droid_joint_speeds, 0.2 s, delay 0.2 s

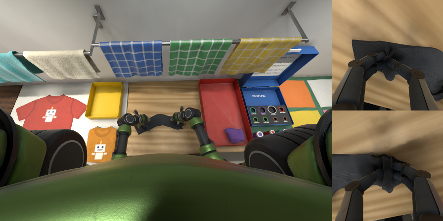R joints -15 -15 93 39 -65 104, 354 -86 18, -1 -1 -100, -20 -98 2, 18, tips 0 -17 143, 12 18 145, -12 18 145. L joints 2 -22 99 43 -61 102, 340 155 24, 3 -5 -100, 50 -87 5, 1, tips 0 6 142, 12 -13 145, -12 -11 145. Torso joints 756. Base. Head 0 69. Camera 86 0 956, 36 0 -93, 0 -100 0

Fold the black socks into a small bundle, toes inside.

[-0.03, 0.00, 0.02, -0.01, 0.00, 0.04, 1.00, 0.000, 0.062, -0.024, 0.000, -0.045, -0.019, 0.000, -0.047, -0.019, 0.00, 0.00, 0.00, 0.00, 0.00, 0.00, 1.00, 0.000, 0.000, 0.000, 0.000, 0.000, 0.000, 0.000, 0.000, 0.000, 0.000, 0.000, 0.000, 0.00, 0.00, 0.00]
